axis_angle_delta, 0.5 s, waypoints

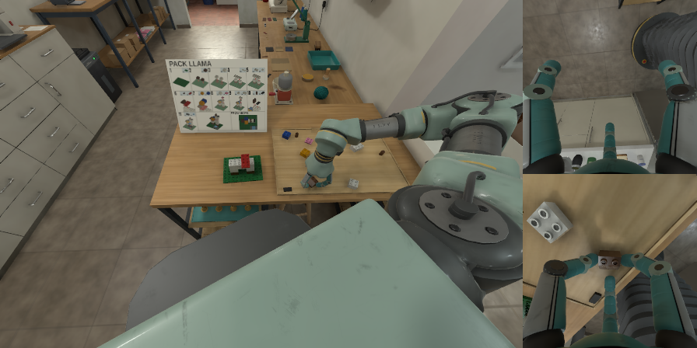R 309 -361 869, 0 0 -100, -93 37 0, 37, tips 0 -27 146, 22 14 146, -22 13 146. L 291 448 1167, 0 0 -100, 0 -100 0, 142, tips 0 82 147, 71 -41 147, -71 -41 147. Base. Head -27 56. Camera 87 -32 1437, 50 -25 -83, -45 -89 0

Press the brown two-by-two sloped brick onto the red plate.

right position: 0.1 0.0 0.4; gripper: 0.5; thumb: 0.0 2.0 -0.7; index: -2.3 -1.6 -1.2; middle: 2.0 -1.2 -1.0
left position: 0.0 0.0 0.0
base: 0.0 0.0 0.0
